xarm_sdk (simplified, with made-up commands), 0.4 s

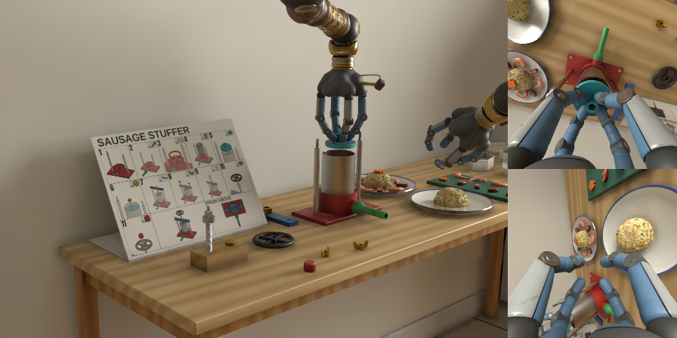R 543 -338 166, 76 -16 -63, -33 75 -58, 48, tips 0 -33 179, 33 0 179, 0 34 179, -34 0 179. L 706 -100 221, 0 0 -100, -87 50 0, 19, tips 0 19 178, 20 0 179, 0 -20 178, -19 0 178. Base. Camera -590 1339 591, 73 -64 -24, -66 -75 0
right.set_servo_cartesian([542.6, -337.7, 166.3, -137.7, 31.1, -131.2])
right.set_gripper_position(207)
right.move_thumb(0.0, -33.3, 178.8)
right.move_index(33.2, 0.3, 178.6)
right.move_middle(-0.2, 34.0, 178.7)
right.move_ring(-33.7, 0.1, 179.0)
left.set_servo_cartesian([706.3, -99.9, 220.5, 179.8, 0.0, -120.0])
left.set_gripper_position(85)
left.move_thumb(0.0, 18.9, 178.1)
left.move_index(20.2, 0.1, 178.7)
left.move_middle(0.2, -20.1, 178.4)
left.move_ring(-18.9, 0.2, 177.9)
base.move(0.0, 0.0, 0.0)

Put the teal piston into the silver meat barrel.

right.set_servo_cartesian([542.6, -337.8, 166.2, -137.6, 31.0, -131.1])
right.set_gripper_position(208)
right.move_thumb(0.0, -32.9, 178.9)
right.move_index(32.4, -0.2, 179.1)
right.move_middle(-0.7, 34.4, 179.0)
right.move_ring(-33.4, 0.1, 178.2)
left.set_servo_cartesian([708.9, -99.0, 220.1, 180.1, 0.1, -120.1])
left.set_gripper_position(20)
left.move_thumb(0.0, 0.3, 167.3)
left.move_index(-8.8, 0.0, 160.7)
left.move_middle(0.9, 7.7, 161.5)
left.move_ring(7.6, 0.3, 161.4)
base.move(-0.1, 0.0, 0.0)
